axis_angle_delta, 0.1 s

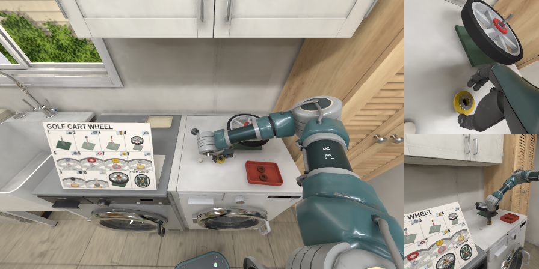R 494 -224 890, 0 -3 -100, 41 -91 3, 54, tips 15 12 124, 24 80 125, 6 81 126, -10 40 66, -21 39 60. Base. Camera 132 -26 1452, 68 -19 -71, -27 -96 0

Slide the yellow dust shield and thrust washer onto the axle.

position: 0.0 -0.1 -1.4; rotation: -0.02 -0.91 0.42 0.1; gripper: 4.8; thumb: 0.0 0.6 0.0; index: -0.1 -0.3 0.0; middle: 0.0 -0.3 -0.1; ring: 0.0 0.0 -0.1; little: 0.0 0.0 -0.1
